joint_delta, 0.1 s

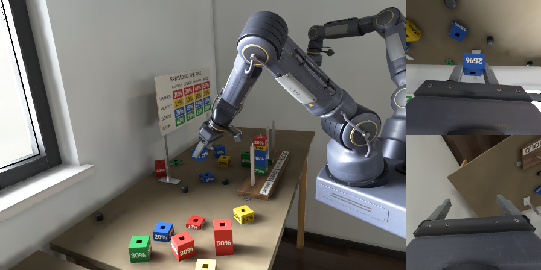R joints 10 30 10 62 -24 79 -7, 578 -329 325, 17 2 -99, -11 99 0, 110. L joints 62 30 51 115 -99 36 77, 493 399 144, 53 23 -82, -39 92 1, 44. Torso joints 535. Base. Camera -318 910 493, 80 -52 -29, -56 -83 -6

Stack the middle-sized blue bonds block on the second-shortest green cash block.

L436477518543516559579489 B500500500
